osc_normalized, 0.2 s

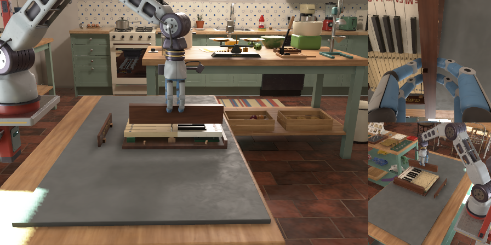R 879 -251 966, -1 1 -100, 8 -100 -1, 21, tips 18 -18 146, 18 18 146, -18 18 146, -18 -19 146. Base. Camera 866 -1403 1286, 4 95 -31, 100 -4 1

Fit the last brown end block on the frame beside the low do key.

[0.000, -0.072, -0.100, 0.006, 0.001, -0.043, 0.90, 0.000, 0.000, 0.000, 0.000, 0.000, 0.000, 0.000, 0.000, 0.000, 0.000, 0.000, 0.000, 0.000, 0.000, 0.000]
